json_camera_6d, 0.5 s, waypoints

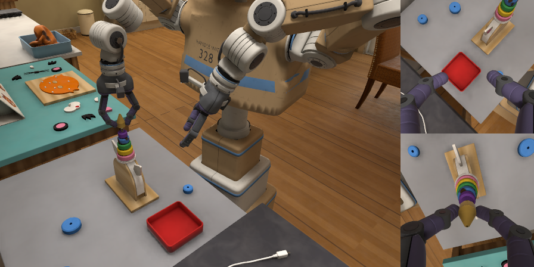R -223 -33 856, -2 83 55, -93 19 -31, 18, tips 0 -17 146, 0 17 146. L -33 1 719, -51 69 51, 8 -55 83, 50, tips 0 34 146, 0 -33 147. Base. Camera 704, 1 -84 -55
{"right": {"position": [-0.223, -0.033, 0.856], "rotation": [0.361, 0.520, -0.774, -0.932, 0.186, -0.310], "gripper": 0.018, "thumb": [0.000, -0.017, 0.146], "index": [0.000, 0.017, 0.146]}, "left": {"position": [-0.033, 0.001, 0.719], "rotation": [-0.857, -0.465, -0.224, 0.082, -0.551, 0.831], "gripper": 0.050, "thumb": [0.000, 0.034, 0.146], "index": [0.000, -0.033, 0.147]}, "base": [0.000, 0.000, 0.000]}

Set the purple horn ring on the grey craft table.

{"right": {"position": [-0.226, -0.041, 0.858], "rotation": [0.334, 0.524, -0.784, -0.943, 0.178, -0.282], "gripper": 0.003, "thumb": [0.000, -0.009, 0.142], "index": [0.000, 0.006, 0.142]}, "left": {"position": [-0.036, -0.006, 0.717], "rotation": [-0.857, -0.465, -0.224, 0.082, -0.551, 0.831], "gripper": 0.050, "thumb": [0.000, 0.033, 0.146], "index": [0.000, -0.032, 0.147]}, "base": [0.000, 0.000, 0.000]}
